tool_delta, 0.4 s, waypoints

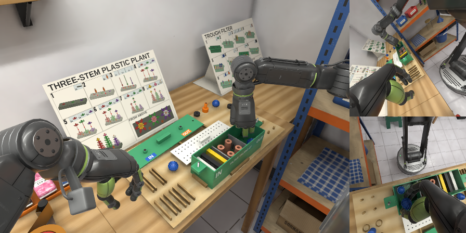R 247 513 651, 19 81 56, -2 57 -82, 28, tips 15 25 124, 24 68 125, 6 69 125, -10 43 56, -22 41 51. L -101 412 284, 1 100 0, -73 0 -68, 20, tips 15 -30 124, 24 -64 126, 6 -65 126, -10 -40 66, -21 -39 60. Base. Camera 614, 0 60 80, 100 0 0

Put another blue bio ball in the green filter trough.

R496517524500500500485t501508498i499496499m500496499r500499500l501499500 L500500500500500500499t500500500i500501500m500500500r500500500l500500500 B500500500
